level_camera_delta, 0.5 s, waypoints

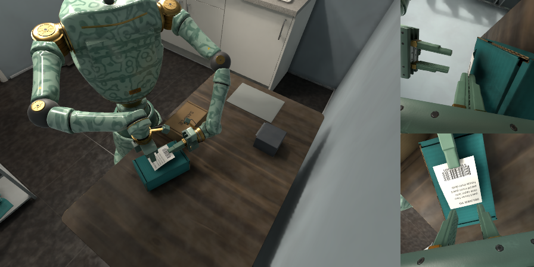R -163 792 503, 8 100 4, 53 -1 -85, 34. L -90 835 554, -83 11 -54, 10 99 6, 0. Base. Camera 945, 3 79 61, 100 -4 0

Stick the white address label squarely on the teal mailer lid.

R507552506497500505492 L502514495501500499501 B500500500
